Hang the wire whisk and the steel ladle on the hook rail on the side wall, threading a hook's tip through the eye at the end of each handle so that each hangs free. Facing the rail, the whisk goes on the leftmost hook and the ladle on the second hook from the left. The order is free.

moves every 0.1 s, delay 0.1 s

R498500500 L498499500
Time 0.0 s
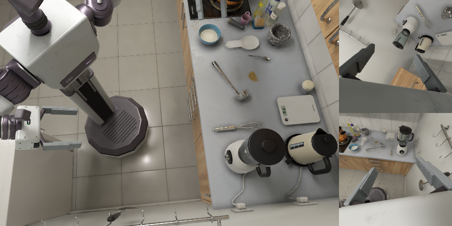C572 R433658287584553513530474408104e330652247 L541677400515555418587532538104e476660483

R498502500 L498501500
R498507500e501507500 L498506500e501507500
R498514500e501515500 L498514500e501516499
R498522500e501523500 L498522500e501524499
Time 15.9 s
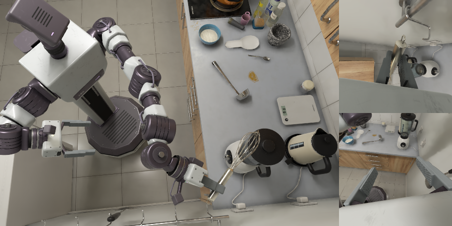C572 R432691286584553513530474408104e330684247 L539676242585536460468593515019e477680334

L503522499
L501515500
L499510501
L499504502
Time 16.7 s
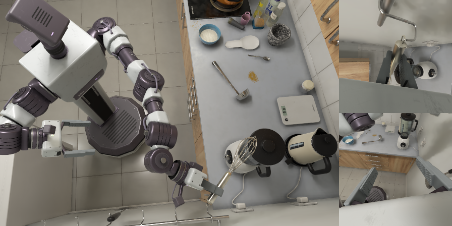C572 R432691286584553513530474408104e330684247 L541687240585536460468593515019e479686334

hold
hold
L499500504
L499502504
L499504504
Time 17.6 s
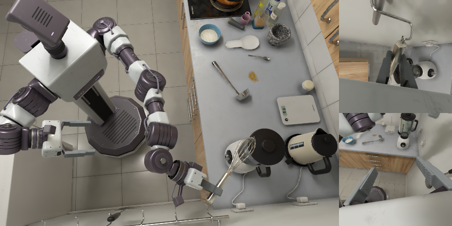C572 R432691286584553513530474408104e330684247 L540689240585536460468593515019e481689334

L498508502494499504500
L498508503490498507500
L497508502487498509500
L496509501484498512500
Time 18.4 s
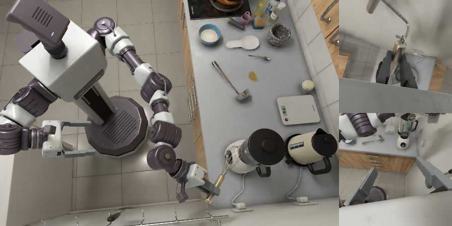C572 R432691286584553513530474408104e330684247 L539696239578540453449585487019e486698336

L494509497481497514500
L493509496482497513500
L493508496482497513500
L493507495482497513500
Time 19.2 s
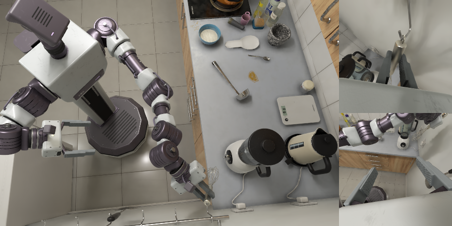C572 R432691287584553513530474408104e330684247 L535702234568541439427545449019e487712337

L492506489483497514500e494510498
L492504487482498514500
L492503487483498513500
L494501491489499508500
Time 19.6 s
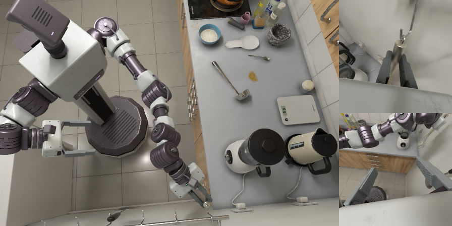C572 R432691287584553513530474408104e330684247 L533704230564538433424518438019e485716336

hold
hold
hold
L498501501
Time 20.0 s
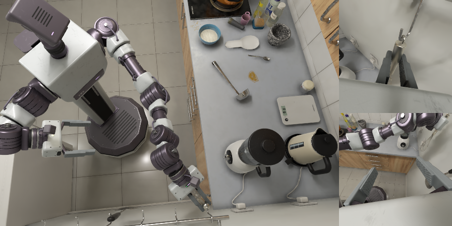C572 R432691287584553513530474408104e330684247 L532704227562535430424506436019e484718336

L498503501500500500527
hold
L498502501
hold
hold
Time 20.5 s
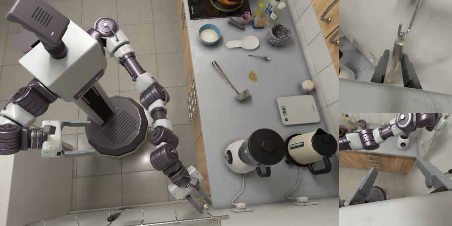C572 R432691286584553513530474408104e330684247 L531705227562535430424506436035e483719335

R500499503 L500499503
L499499504
L495498509
L490497516
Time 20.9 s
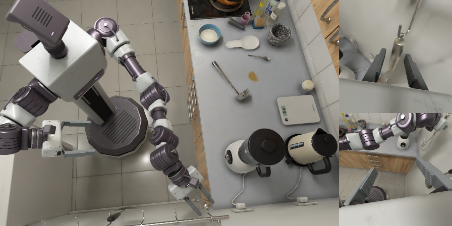C572 R432691287584553513530474408104e330684247 L531705227562535430424506436047e483719336

L483496525
L481497530
L485497526
L492498518
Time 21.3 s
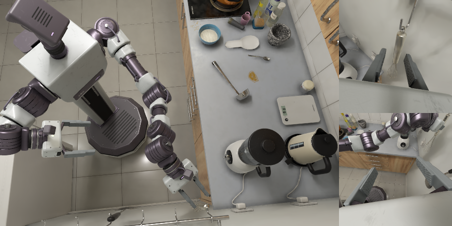C572 R432691286584553513531474408104e330684247 L526704234562535430423506436047e486726339

hold
hold
hold
hold
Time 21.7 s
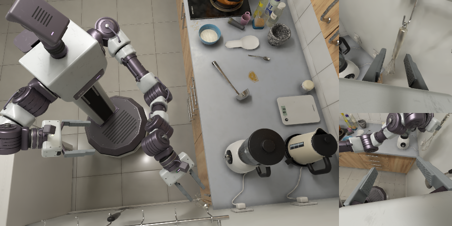C572 R432691286584553513531474408104e330684247 L524704238562535430424506436047e487728341

hold
R500499503
hold
L500498501
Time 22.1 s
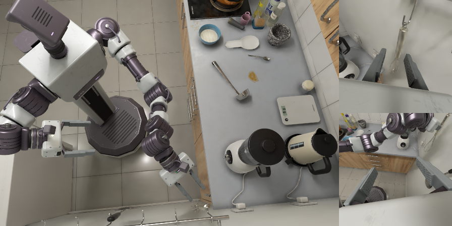C572 R432691286584553513530474408104e330684247 L524704238562535430424506436047e486728340

hold
hold
hold
hold
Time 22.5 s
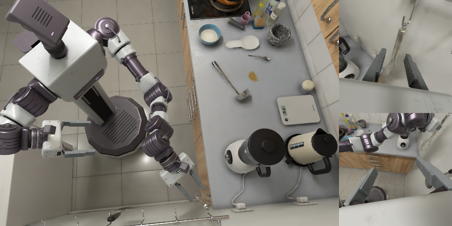C572 R432691286584553513530474408104e330684247 L524704238562535430424506436047e486728340

hold
hold
hold
hold
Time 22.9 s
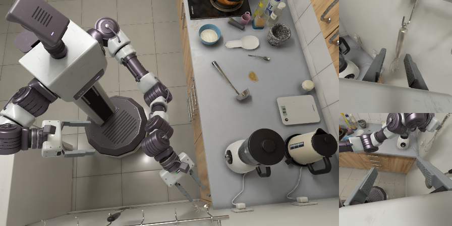C572 R432691287584553513530474408104e330684247 L524704238562535430424506436047e486728340

L507499511498497503503
L515499522496494507500
L526500536493489512500
L533501546490485515500
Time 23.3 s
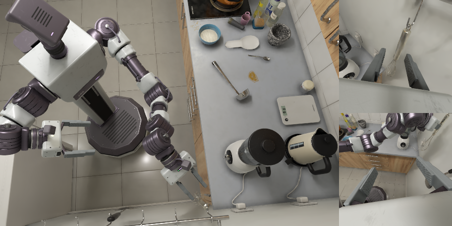C572 R432691286584553513530474408104e330684247 L526704241563536431426502433049e487729341

L540502556488481517500
L542503562487480519500
L543504565486479520500
L543506566486478521500
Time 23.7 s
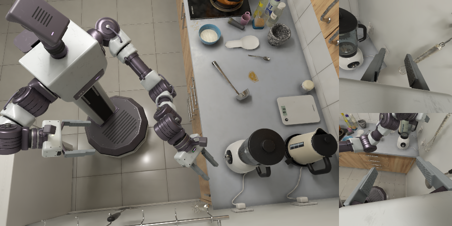C572 R432691287584553513531474408104e330684247 L540705259568541440443478421050e492734348

L542509566486477521500
L541512566486477520500
L540515566486477520500
L539518566486477520500
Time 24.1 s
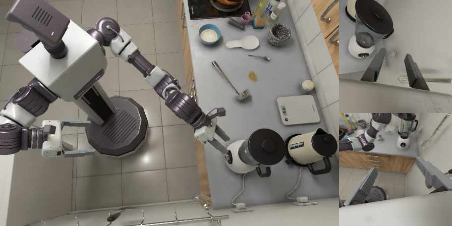C572 R432691287584553513531474408104e330684247 L556708283572550451476452416050e497738356

L539522565485477521500
L538527563486477520500
L537531560486476520500
L535535558487476520500
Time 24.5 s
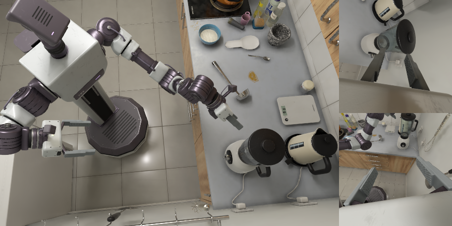C572 R432691287584553513531474408104e330684247 L570716307570560461515435425050e502740365

L534540557486476520500
L532543556487476520500
L529546554487476520500
L526548553487475520500
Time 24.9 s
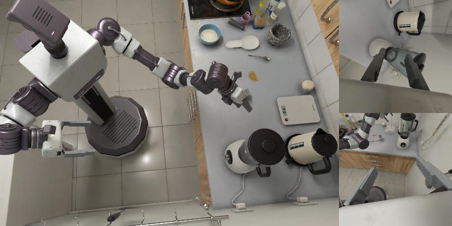C572 R432691287584553513530474408104e330684247 L583730327563572470552433448050e505743373

L523550552487475519500
L520552551488475519500
L517553550488475519500
L514554550488475519500
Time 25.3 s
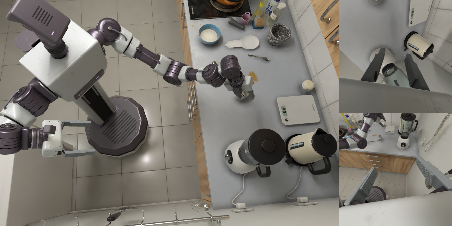C572 R432691287584553513530474408104e330684247 L592749347552582476580444480050e506745379

L510554549488475518500
L508555549487474518500
L504555548488474518500
L502554548488474517500e506497516
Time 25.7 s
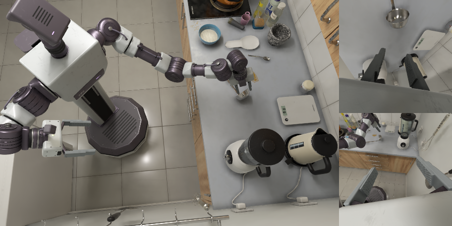C572 R433691287584553513530474408104e330684247 L597770365538589476592465516050e508745383

L499547542490477515500
L497539535492481512500
L497527525494486508500
L497519517496491505500
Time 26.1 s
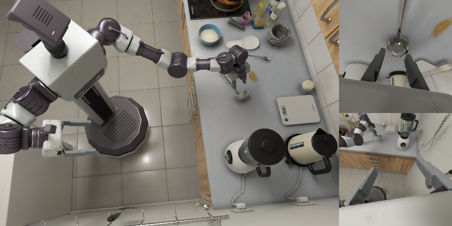C572 R433691287584553513530474408104e330684247 L598789381527592473587488547050e510744389

L498509510498495503500
L498504505
L498500502500499500500
hold
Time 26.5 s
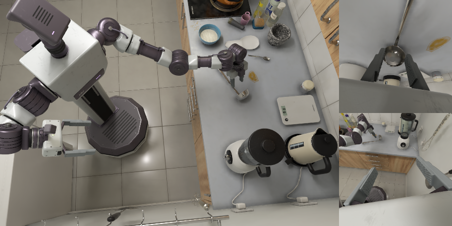C572 R433691287584553513530474408104e330684247 L597794385525593471583495555050e511744392

hold
hold
hold
hold
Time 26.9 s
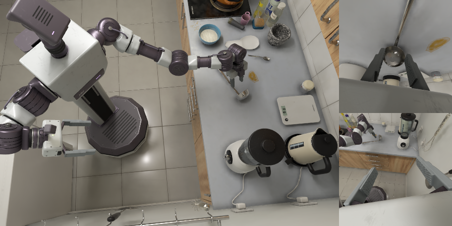C572 R433691287584553513530474408104e330684247 L597794385525593472583494555050e510744391

hold
L498499499
hold
hold
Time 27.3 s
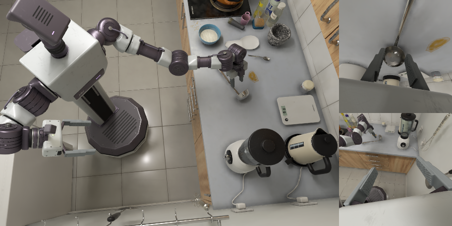C572 R433691287584553513531474408104e330684247 L597794385525593472583494555050e510744391

hold
hold
hold
hold
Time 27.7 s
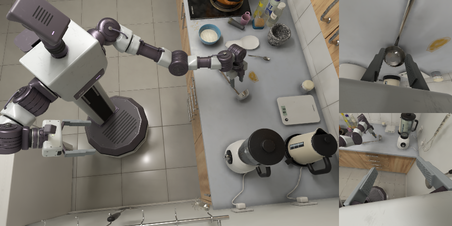C572 R433691287584553513530474408104e330684247 L597794385525593472583494555050e510744391

hold
hold
hold
L498504502500500500494
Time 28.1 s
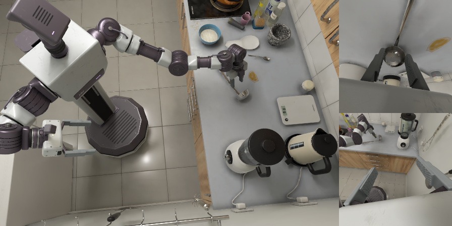C572 R433691287584553513530474408104e330684247 L597794385525593472583494555050e510744391

L498510505
L498518507
L498523507500500500482
L499529506
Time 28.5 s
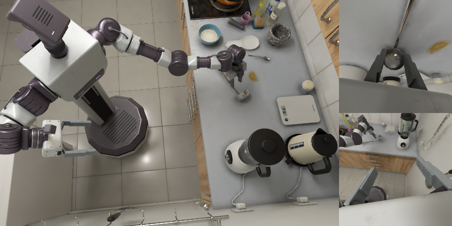C572 R433691287584553513530474408104e330684247 L597798386525593472583494555044e510745392

L500532505
L501530503
L501525502
L500518500
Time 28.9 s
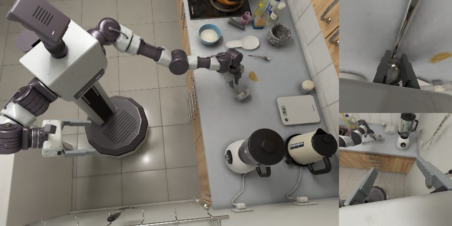C572 R433691287584553513530474408104e330684247 L597809388525593472583495555026e510745394

L499511500
L499505500
L499502501500500500489
L499502501
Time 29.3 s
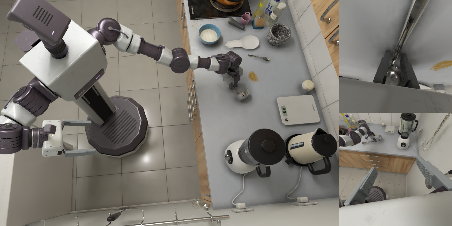C572 R433691287584553513530474408104e330684247 L598815388525593472583495555026e511745395

L500503500
L500502500
hold
hold
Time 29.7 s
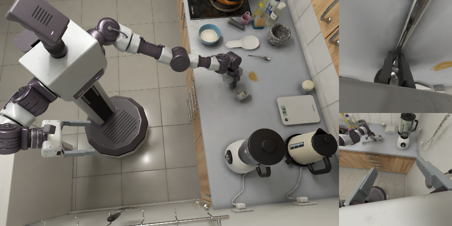C572 R432691287584553513530474408104e330684247 L597815388524593471583495555015e511743396

L500502500500500499485
hold
hold
L500501501
hold
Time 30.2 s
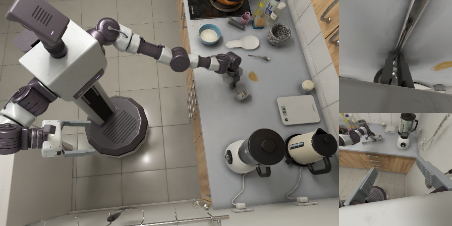C572 R432691287584553513530474408104e330684247 L597816388525593471583495555011e511744396

hold
L500500501
L500495501
L500489501
L499479500
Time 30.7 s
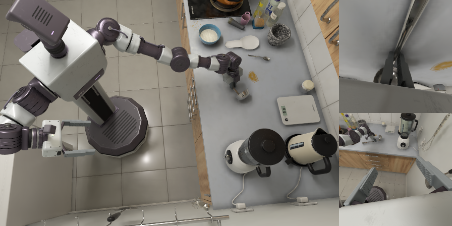C572 R432691287584553513530474408104e330684247 L598815388525593472583495555011e511744396

L497473500
L497473500
L497479500
L498488500
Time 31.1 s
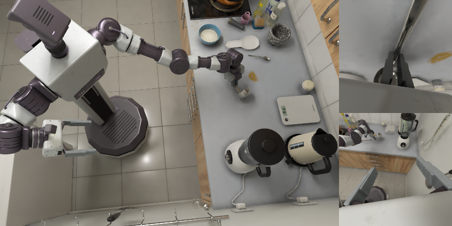C572 R433691287584553513531474408104e330684247 L598808388525593472583494555011e510745393

hold
L499498500
hold
L499498500
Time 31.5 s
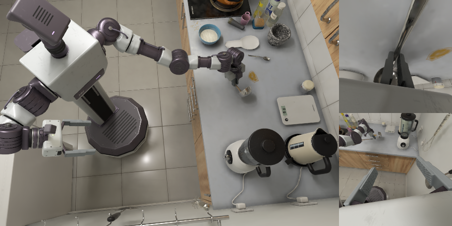C572 R433691287584553513530474408104e330684247 L598805388525593472583495555011e511744393

hold
hold
L499495502502503499500
L498490502505507497500
L498484499509513495500
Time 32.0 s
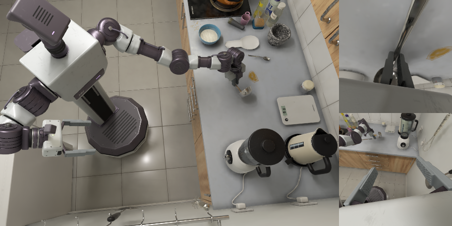C572 R433691287584553513530474408104e330684247 L598804388525593472584493553011e511744393

L496480494512518494500
L495476485515522492500
L493474477516524492500
L490473467516525491500
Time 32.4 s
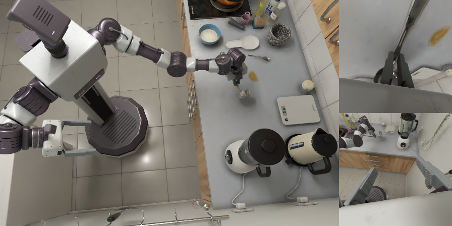C572 R433691287584553513531474408104e330684247 L597797385528594482593479530011e508747391

L488472460516526491500
L484473454516526491500
L483473451516526491500
L481473447516525491500
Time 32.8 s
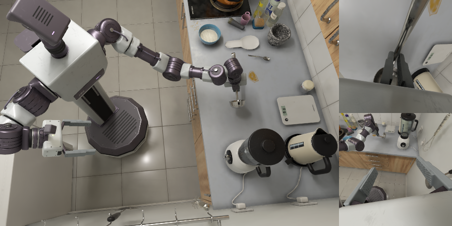C572 R433691287584553513531474408104e330684247 L593787369534594492593465492011e504753388

L480473445515525490500
L478474444514524490500
L477475445513523490500
L476475445513522490500
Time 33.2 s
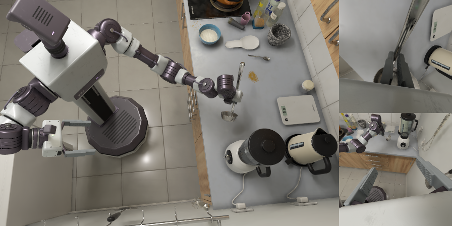C572 R433691287584553513530474408104e330684247 L585778349544590498580459456011e502756385

L476474444513522490500
L474475446513522490500
L473475446512521490500
L471476445512521489500
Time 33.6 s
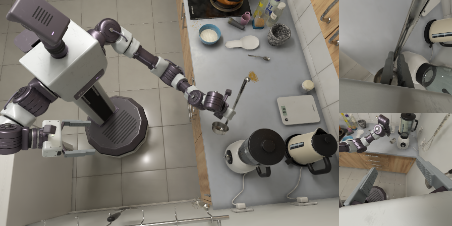C572 R432691287584553513530474408104e330684247 L576769328556583500558461428011e502754380

L471475446512520489500
L469476447512521489500
L467475447512521489500
L465476449512520489500
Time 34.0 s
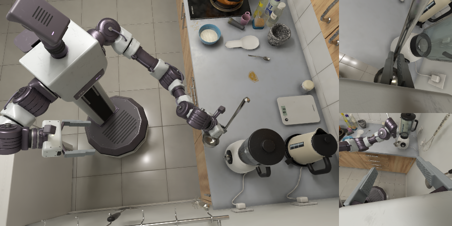C572 R432691286584553513530474408104e330684247 L565760307567574496531468410011e501749373

L464475450512519489500
L463475451512519488500
L461475451512519488500
L459475453512518488500
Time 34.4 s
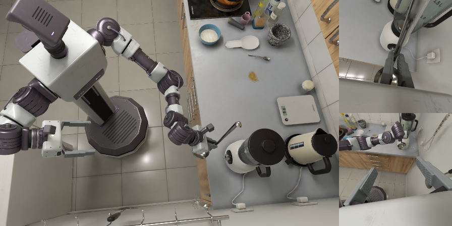C572 R432691286584553513530474408104e330684247 L552751288576565490503481402011e500743364

L457475455513518488500
L455474457513517488500
L453474459513517488500
L452473461513515488500
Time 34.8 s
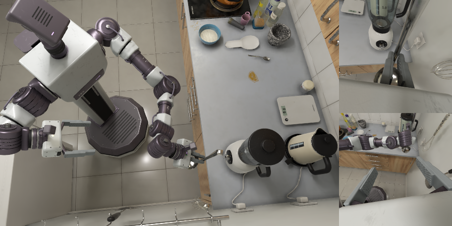C572 R432691286584553513530474408104e330684247 L536743270582554482479499402011e496736353

L452474465513514488500
L456476471512512489500
L461480477510510491500
L472485485507507493500
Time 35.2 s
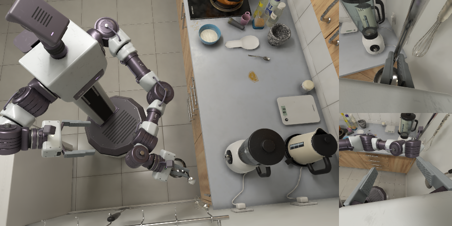C572 R432691286584553513530474408104e330684247 L518734257586545476464520409011e489728342

L482490491505504496500
L490493497503502497500
L494495499
hold
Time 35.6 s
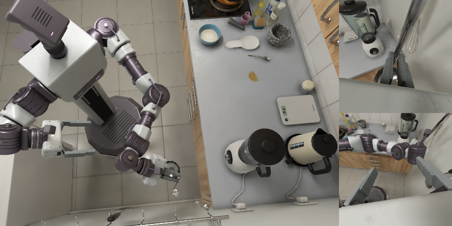C572 R432691286584553513530474408104e330684247 L512730253587542474461528412011e484725338

hold
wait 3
L501499503
L501500504
hold
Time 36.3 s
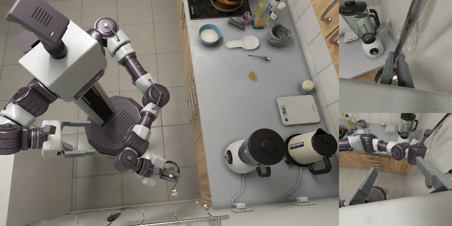C572 R432691286584553513530474408104e330684247 L511730253587541474461528412011e484724337

L500499503
hold
hold
L498499491
L497500481500500501500
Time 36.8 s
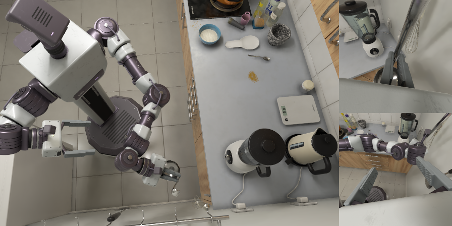C572 R432691286584553513530474408104e330684247 L512730253587541474461528412011e484724338

L496501474
L496501474
L497501477
L499500483
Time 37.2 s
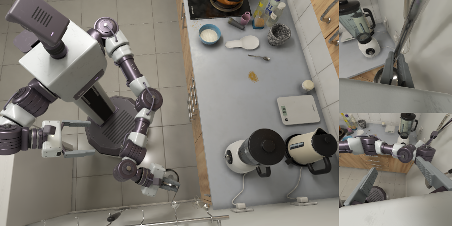C572 R432691286584553513530474408104e330684247 L511731243587542475461528412011e477722332

L500501491
L500502497
L500506500
L500510501
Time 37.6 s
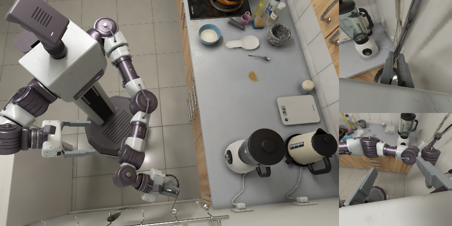C572 R432691286584553513530474408104e330684247 L511732239587542474461527412011e472720328

L500512502
L500511502
L500507503
L500504503
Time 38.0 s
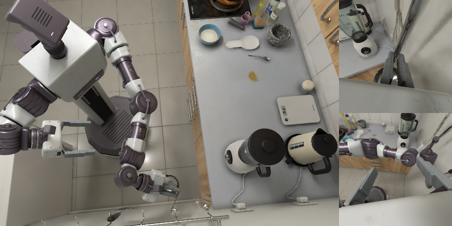C572 R432691286584553513530474408104e330684247 L511737239587542474461527412011e471722329

hold
hold
L499498502501500500500
hold
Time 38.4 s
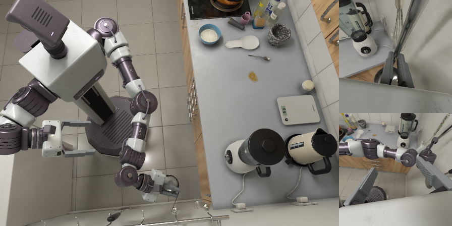C572 R432691286584553513530474408104e330684247 L511738239587542474461527412011e471722329

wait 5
L499498502
hold
hold
L500499501499502500510
L500499500498504500518
